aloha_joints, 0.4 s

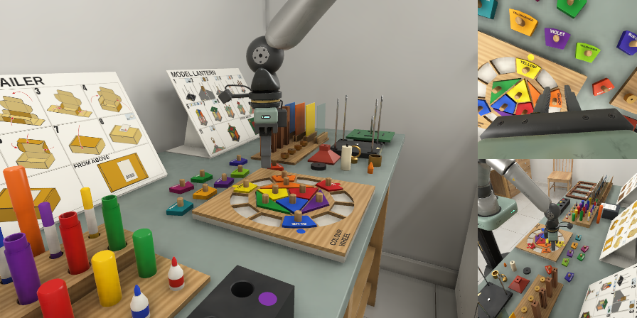R joints 31 45 29 99 -29 44 -14, 569 -90 841, 0 0 -100, 45 -89 0, 28. Torso joints 503. Base. Camera 284 486 1040, 50 -81 -29, -86 -52 -3
[0.535, 0.777, 0.505, 1.734, -0.513, 0.765, -0.246, 0.25, 0.503, 0.000, 0.000, 0.000]

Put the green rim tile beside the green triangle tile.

[0.408, 0.943, 0.489, 1.379, -0.491, 0.941, -0.259, 0.25, 0.503, 0.000, 0.000, 0.000]
